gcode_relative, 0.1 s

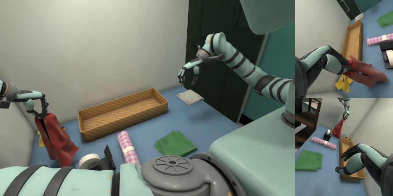R 490 -102 1022, -18 23 -96, 42 90 14, 30, tips 13 18 104, 18 60 105, 3 60 105. L 537 476 1053, -1 0 -100, -67 74 0, 0, tips 13 -28 104, 18 -39 104, 4 -41 104. Base. Camera -2 298 1370, 77 -31 -56, -42 -90 -8

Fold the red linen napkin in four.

T1 G91 G1 X0.0 Y0.0 Z0.0 A0.0 B0.0 C0.0 S30.0
